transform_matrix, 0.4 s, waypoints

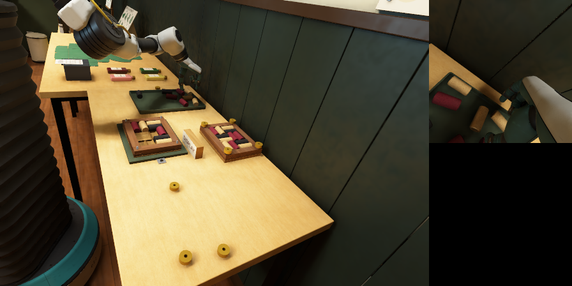R 424 -594 75, 0 0 -100, 53 -85 0, 38, tips 15 10 124, 15 84 125, 6 44 74, -10 40 66, -22 39 60. Base. Camera -574 -708 430, 85 -3 -53, 5 -99 15
matrix: 0.849 0.528 -0.002 0.424 0.528 -0.849 0.004 -0.594 0.000 -0.005 -1.000 0.075; gripper: 0.038; thumb: 0.015 0.010 0.124; index: 0.015 0.084 0.125; middle: 0.006 0.044 0.074; ring: -0.010 0.040 0.066; little: -0.022 0.039 0.060
base: 0.000 0.000 0.000

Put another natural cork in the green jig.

matrix: 0.847 0.531 -0.004 0.426 0.531 -0.847 0.002 -0.594 -0.002 -0.004 -1.000 0.073; gripper: 0.039; ring: -0.010 0.041 0.066; little: -0.021 0.039 0.060
